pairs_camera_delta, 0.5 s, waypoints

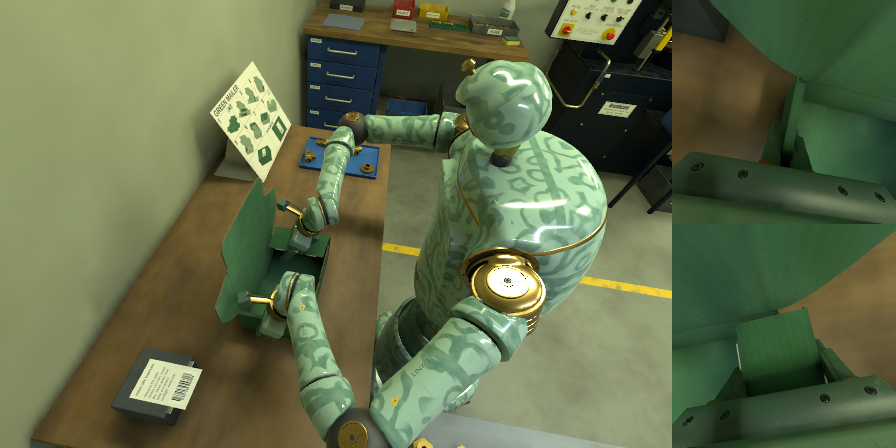R -135 59 955, -50 43 75, 20 -79 58, 76. L -178 248 808, -48 53 70, 18 -72 67, 9. Base. Camera 1609, 7 -67 -74

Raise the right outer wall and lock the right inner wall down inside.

R: position x=-1 y=+0 z=+1 rotation rx=+0.1 ry=-0.1 rz=+0.0 grip=+14 | L: position x=-1 y=+1 z=+2 rotation rx=-0.1 ry=-0.1 rz=-0.1 grip=+10 | base forward=+0 left=+0 turn_left=+0.0
